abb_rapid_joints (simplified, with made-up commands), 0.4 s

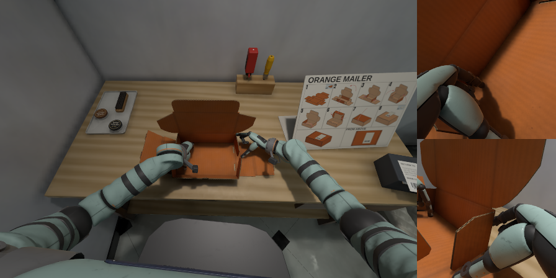R joints 27 25 -30 63 128 -50 -43, 491 -82 30, -8 73 -68, 78 47 41, 57, tips 18 -6 105, 12 91 103, 5 37 62. L joints 18 26 -40 103 25 -77 65, 432 120 11, 1 0 -100, -99 14 -1, 62, tips 13 12 102, 13 -88 104, 5 -37 62. Torso joints 288. Base. Head 5 52. Camera 103 5 654, 55 6 -83, 9 -100 -1
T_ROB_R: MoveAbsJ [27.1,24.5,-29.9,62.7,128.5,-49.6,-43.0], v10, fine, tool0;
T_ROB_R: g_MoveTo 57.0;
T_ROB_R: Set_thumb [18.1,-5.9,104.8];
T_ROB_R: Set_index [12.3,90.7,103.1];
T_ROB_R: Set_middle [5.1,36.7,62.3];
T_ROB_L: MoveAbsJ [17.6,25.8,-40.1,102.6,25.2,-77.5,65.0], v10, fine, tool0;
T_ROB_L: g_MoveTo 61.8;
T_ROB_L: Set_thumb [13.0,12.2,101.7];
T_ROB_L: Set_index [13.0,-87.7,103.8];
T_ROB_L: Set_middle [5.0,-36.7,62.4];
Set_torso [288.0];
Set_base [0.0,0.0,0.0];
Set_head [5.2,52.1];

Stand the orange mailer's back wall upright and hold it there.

T_ROB_R: MoveAbsJ [26.6,23.3,-29.2,61.5,129.3,-50.0,-45.6], v20, fine, tool0;
T_ROB_R: g_MoveTo 66.0;
T_ROB_R: Set_thumb [4.4,-16.9,99.7];
T_ROB_R: Set_index [14.3,87.7,104.1];
T_ROB_R: Set_middle [5.1,36.2,62.6];
T_ROB_L: MoveAbsJ [17.3,25.6,-40.7,101.2,23.8,-75.6,65.1], v20, fine, tool0;
T_ROB_L: g_MoveTo 47.0;
T_ROB_L: Set_thumb [17.0,4.2,103.2];
T_ROB_L: Set_index [13.9,-74.6,107.0];
T_ROB_L: Set_middle [5.5,-36.7,62.4];
Set_torso [286.8];
Set_base [0.0,-0.1,0.0];
Set_head [5.0,51.9];
